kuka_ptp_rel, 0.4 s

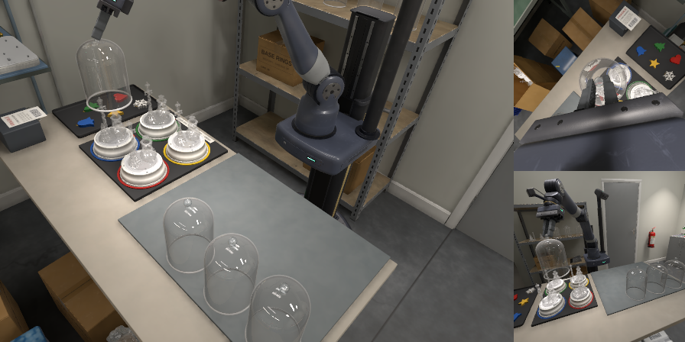R joints 26 44 23 -3 84 6, 649 -305 417, 42 -27 -87, -54 -84 0, 17. Torso joints 518. Base. Camera 1031 569 763, -58 -49 -65, -69 72 8

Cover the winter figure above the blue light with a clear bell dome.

PTP_REL {A1 6.67, A2 4.17, A3 -3.03, A4 3.12, A5 -1.42, A6 -4.85}
GRIP(0.0)
